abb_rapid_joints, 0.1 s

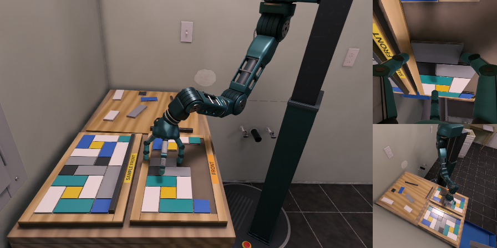R joints -78 32 82 -30 -87 -107, 229 524 56, -8 28 -96, -99 -10 6, 120, tips 0 -68 153, 59 34 152, -59 34 153. Torso joints 663. Base. Camera -156 1027 565, 45 -75 -49, -84 -54 6
MoveAbsJ [-77.7,31.7,82.5,-30.2,-87.3,-107.3], vmax, fine, tool0;
g_MoveTo 119.6;
Set_thumb [0.0,-68.1,152.7];
Set_index [59.2,34.2,152.3];
Set_middle [-58.7,33.9,152.5];
Set_torso [663.0];
Set_base [0.0,0.0,0.0];

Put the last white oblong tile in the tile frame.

MoveAbsJ [-78.0,32.2,84.9,-30.3,-90.0,-108.6], vmax, fine, tool0;
g_MoveTo 119.9;
Set_thumb [0.0,-68.1,152.9];
Set_index [58.9,33.9,152.3];
Set_middle [-59.3,33.7,152.5];
Set_base [-0.1,0.0,0.0];
